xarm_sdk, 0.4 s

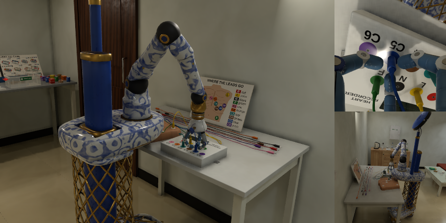R 192 -283 64, -1 -1 -100, 14 99 -1, 24, tips 0 -20 132, 18 10 133, -17 9 133. Base. Camera -837 -1074 614, 69 67 -28, 70 -72 3
arm.set_servo_cartesian([192.5, -283.2, 64.1, -179.3, -0.3, 171.9])
arm.set_gripper_position(142)
arm.move_thumb(0.0, -19.6, 131.9)
arm.move_index(17.8, 9.8, 132.8)
arm.move_middle(-17.1, 9.4, 132.6)
base.move(0.0, 0.0, 0.0)

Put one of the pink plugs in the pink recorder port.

arm.set_servo_cartesian([210.8, -302.8, 130.8, -175.9, -0.3, 172.6])
arm.set_gripper_position(143)
arm.move_thumb(0.0, -19.6, 132.9)
arm.move_index(17.7, 9.7, 132.9)
arm.move_middle(-17.4, 9.4, 132.8)
